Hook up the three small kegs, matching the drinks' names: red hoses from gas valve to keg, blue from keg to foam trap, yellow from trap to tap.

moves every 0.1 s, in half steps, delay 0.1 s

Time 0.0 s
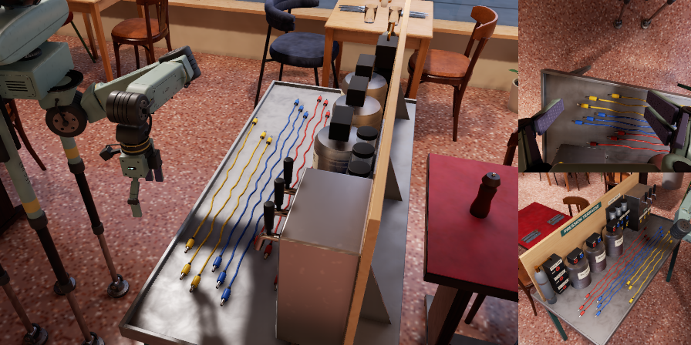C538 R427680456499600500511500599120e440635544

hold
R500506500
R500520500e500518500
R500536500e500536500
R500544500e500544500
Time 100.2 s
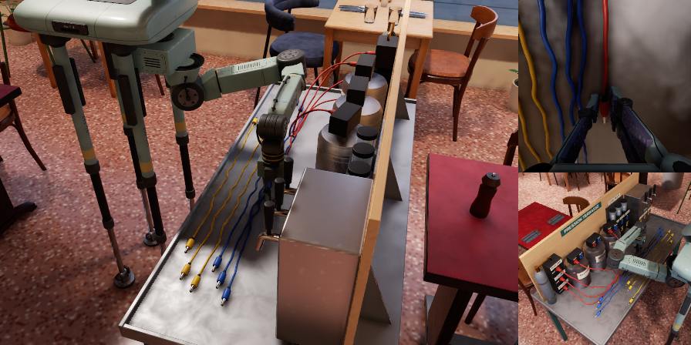C538 R506727507501599489597496477016e523663602

hold
hold
hold
hold
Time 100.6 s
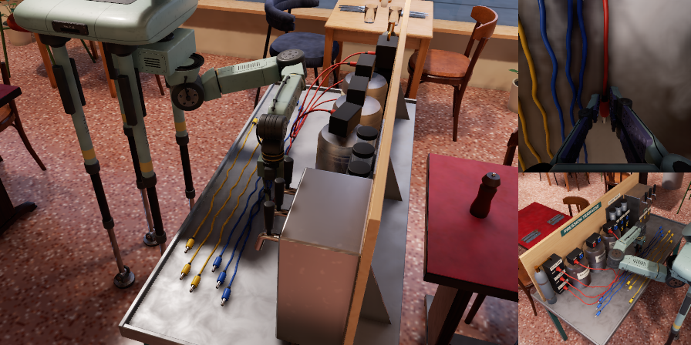C538 R506727507501599489597496477015e523663602

hold
R497498499
R498492501
R497474503500498500500
R493456510500496500500
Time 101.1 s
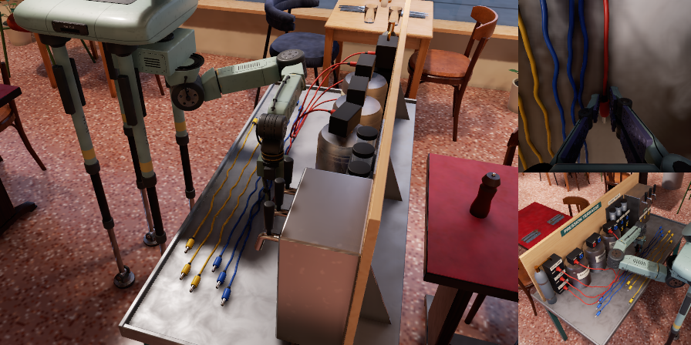C538 R505726507501599489597497477015e522662602

R484440524500490500500e489462525
R472430541500484500500e484454538
R459426557500478500500e480456548
R453424573501472502500e473452562
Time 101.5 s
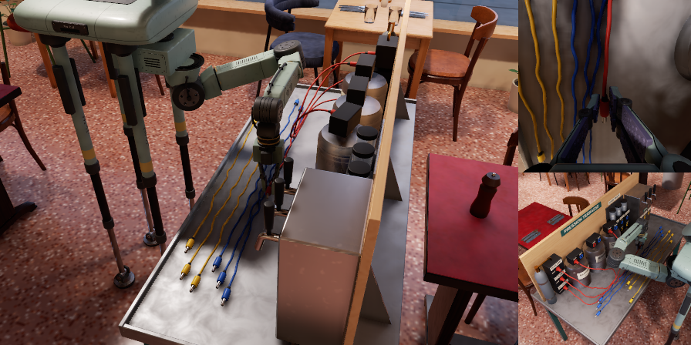C538 R501712514502599489599496487015e519653610

R461428580501466502500e477478567
R476430585503462501500e480496568
R500434590503458501500e466488578
R521432593503450501500e453476588
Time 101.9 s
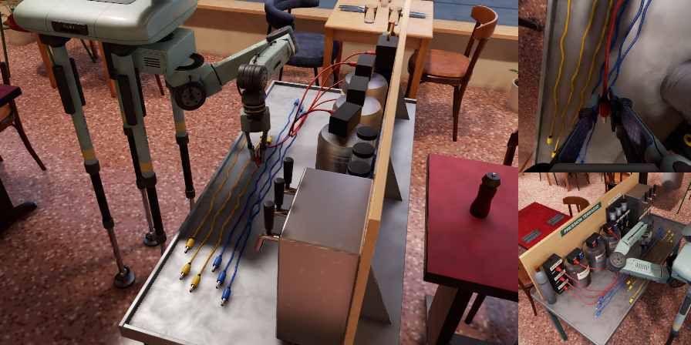C538 R494696532505599489599496513015e512648627

R538434592503448501500e447478589
R550436594503446501500e441480585
R552436595502444499500e436480578
R554436594502446499500e436480567
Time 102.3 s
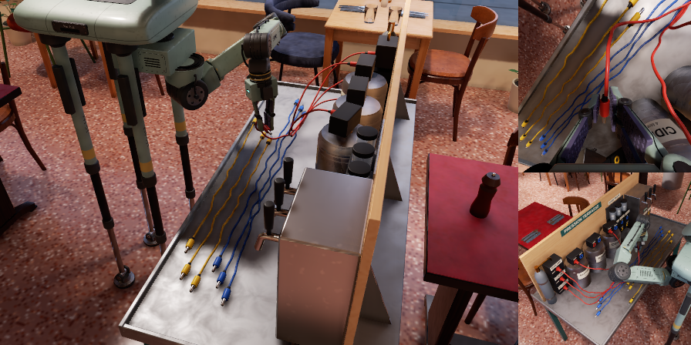C538 R502681553509599493586496551015e499644646

R559442590502446499500
R567448584502448499500
R582460569502452499500
R597472556502456499500e483484505
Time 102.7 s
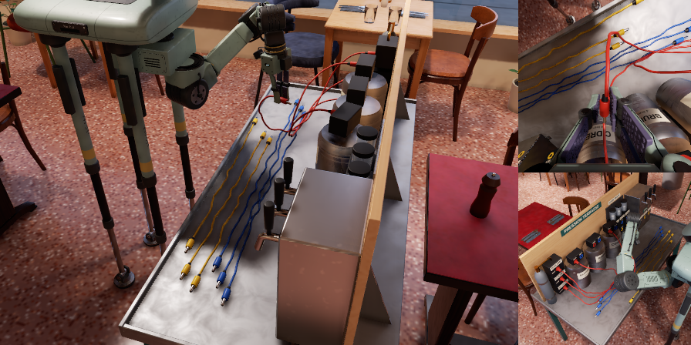C538 R516669571511599497560496580015e489641655

R608486542502464499500e499484492
R615494533502468499500e515490480
R609500520501474497500e525494472
R592502510501482497500e526496469
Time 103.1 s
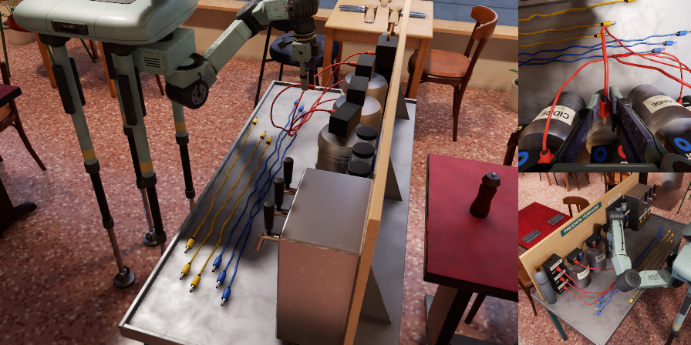C538 R536666579510600500539496592015e490639653

R569500503501488497500
R547500497501494497500
R528502494
R514502496
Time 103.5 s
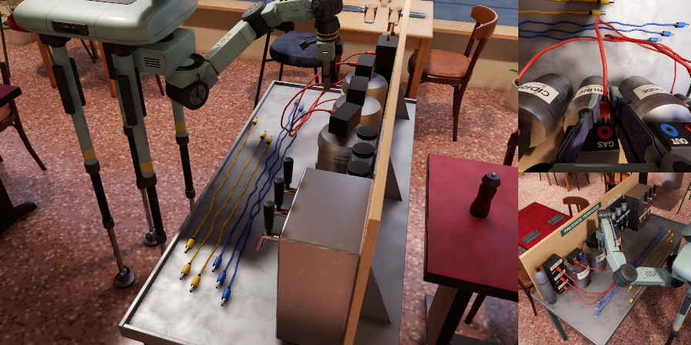C538 R552666580510599502529495595015e496639646

hold
hold
hold
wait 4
R506500499501502502500
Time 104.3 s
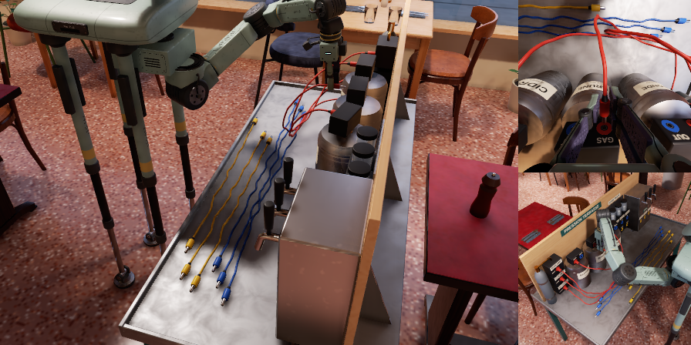C538 R553666580511599502529495595015e496639646

R512498497502502504500
R519498494
R523500492
R519500494
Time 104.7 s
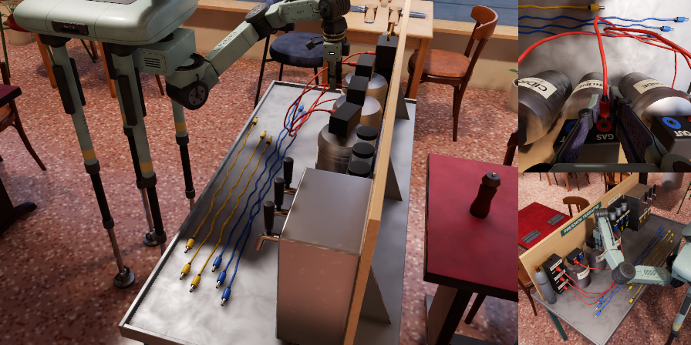C538 R556666579509600503530495595015e499639642

R513500494
R507500497
R505500498
hold
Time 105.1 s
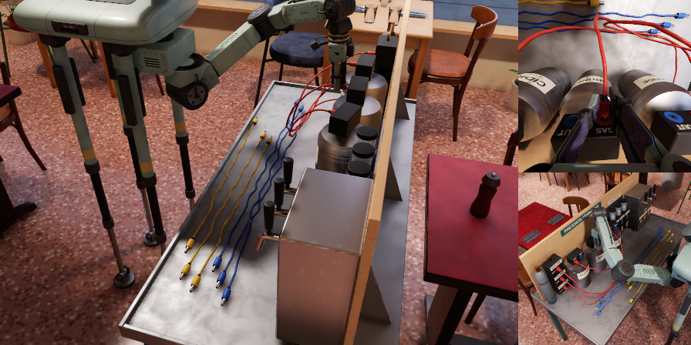C538 R558666578509600503530495595015e500639641

hold
R507500497499496498500
R512500493499492498500
R520496491501492502500
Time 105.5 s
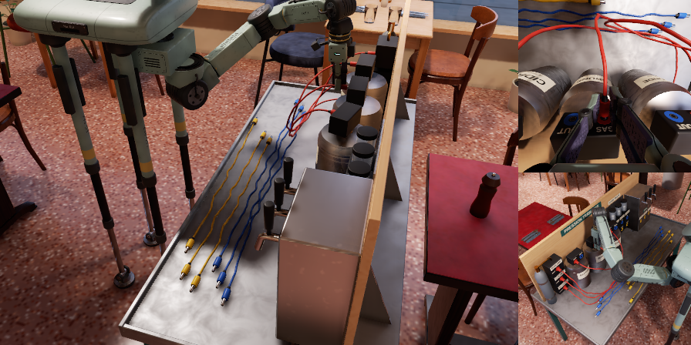C538 R559666578509600503528495596015e500639641

R526492489502494504500e514488468
R531492486500504500500e512492473
R530496485497512497500e513498479
R527500486497510497500
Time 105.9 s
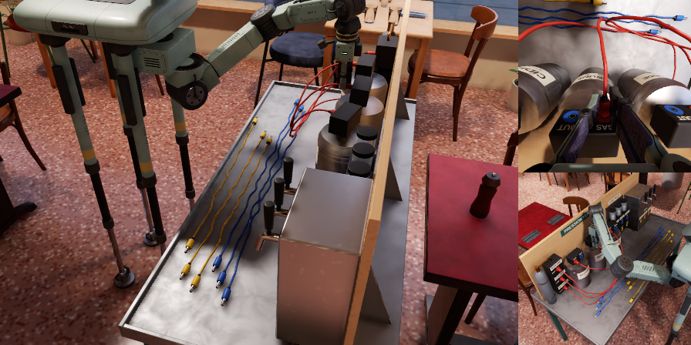C538 R563665577505600504528494596015e503638635

R522500486496508495500
hold
hold
R514500487498496495500
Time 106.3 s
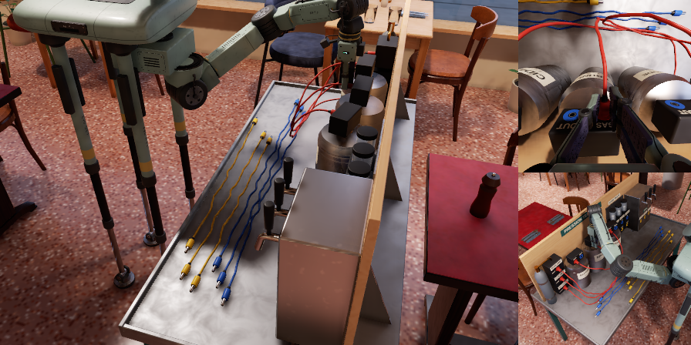C538 R564665577504600504531495595015e504638634

R508502492498492495500
R497506497497494493500
R487508501496498491500
R486508504497504493500
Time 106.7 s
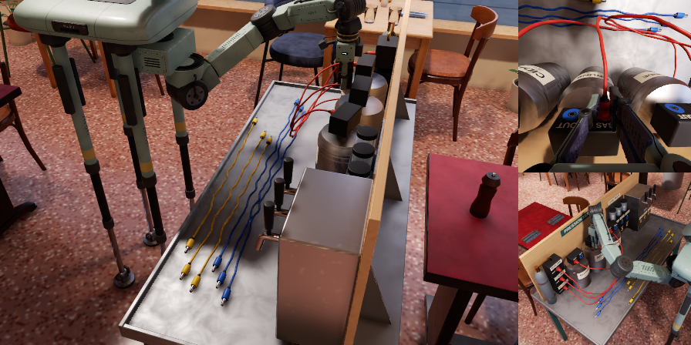C538 R563665577507600504528494596015e503638635

R490502502498508496500
hold
hold
hold
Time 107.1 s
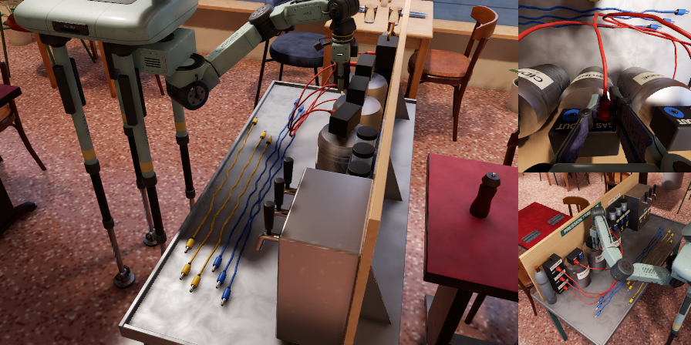C538 R561666578509600503530494595015e501639639

R500500500500500500500
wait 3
R497500499500500500510
hold
hold
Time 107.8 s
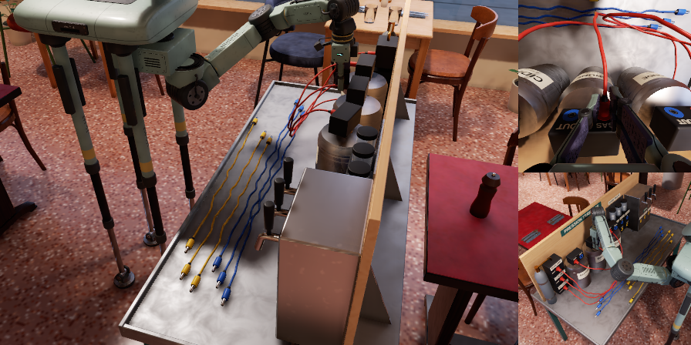C538 R561666578509600503530494595019e501639640

hold
hold
R497496499500502500500
R495492498
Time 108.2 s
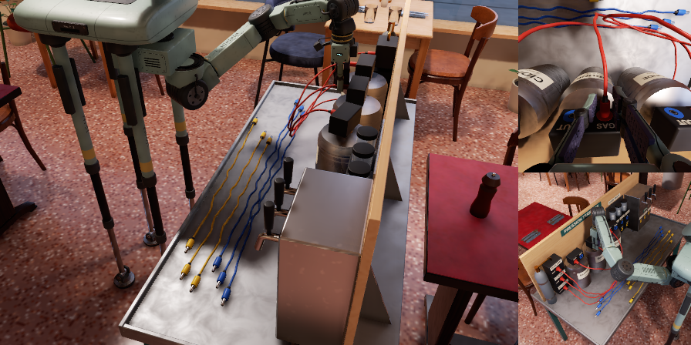C538 R561666578509600503530494595025e501639640

R487484501
R480476509498498501500
R464474522499494503500
R444474537501488502500e460484537
